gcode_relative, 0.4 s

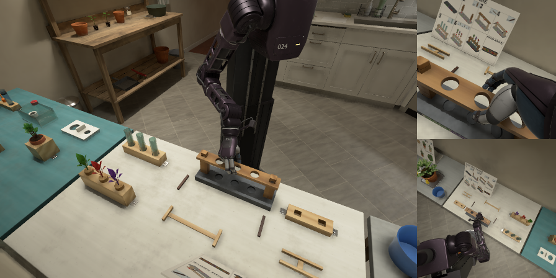R 304 -261 123, 27 24 -93, 69 -72 1, 44, tips 13 11 104, 20 67 105, 6 67 105, -8 36 47, -18 35 43. Base. Camera 774 -529 724, -71 24 -66, 33 95 0

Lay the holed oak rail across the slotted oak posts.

G91 G1 X0.5 Y-0.4 Z-4.2 A0.0 B0.0 C0.0 S29.9
M100 (thumb) -0.5 -13.2 1.2
M100 (index) -0.3 5.3 0.8
M100 (middle) 0.6 4.8 1.6
